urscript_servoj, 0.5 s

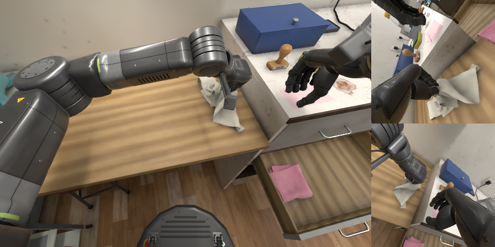R joints 133 74 -97 136 -96 81 -122, 398 -254 992, 0 0 -100, 100 9 0, 28, tips 14 26 125, 21 68 125, 4 68 125, -12 69 122, -28 71 109. L joints 93 9 -81 95 56 -62 11, 516 -139 896, 36 4 -93, -30 95 -7, 0, tips 15 -39 126, 22 -52 126, 2 -50 125, -13 -47 122, -28 -49 109. Torso joints 190. Base. Head 0 48. Camera 145 -2 1260, 55 0 -84, 0 -100 0
servoj([2.3143, 1.2914, -1.6925, 2.3659, -1.6813, 1.4123, -2.1345]) # right
rq_move(181) # right
set_thumb([0.014, 0.026, 0.125]) # right
set_index([0.021, 0.068, 0.125]) # right
set_middle([0.004, 0.068, 0.125]) # right
set_ring([-0.012, 0.069, 0.122]) # right
set_little([-0.028, 0.071, 0.109]) # right
servoj([1.6183, 0.1562, -1.4059, 1.6505, 0.9850, -1.0886, 0.1873]) # left
rq_move(255) # left
set_thumb([0.015, -0.039, 0.126]) # left
set_index([0.022, -0.052, 0.126]) # left
set_middle([0.002, -0.050, 0.125]) # left
set_ring([-0.013, -0.047, 0.122]) # left
set_little([-0.028, -0.049, 0.109]) # left
set_torso([0.190])
set_base([0.000, 0.000, 0.0000])
set_head([-0.0002, 0.8380])

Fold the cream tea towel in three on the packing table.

set_thumb([0.015, 0.026, 0.124]) # right
set_index([0.021, 0.069, 0.125]) # right
servoj([1.6356, 0.2507, -1.3426, 1.7848, 1.0190, -1.2205, 0.3751]) # left
set_thumb([0.022, -0.087, 0.095]) # left
set_index([0.018, -0.024, 0.111]) # left
set_middle([0.006, -0.036, 0.117]) # left
set_base([0.000, 0.000, -0.0002])
